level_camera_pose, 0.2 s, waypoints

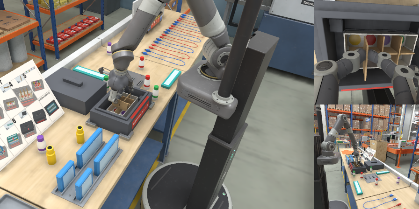R -97 839 1093, -7 99 16, 38 -12 92, 0, tips 0 -12 175, 30 95 176, 0 9 178, -30 96 176. Base. Camera 965, 7 61 79, 99 -12 0
R476710523493599516538488592000t500500500i500500500m500500500r500500500 B500500500

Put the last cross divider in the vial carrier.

R476711523t500509496m500486494
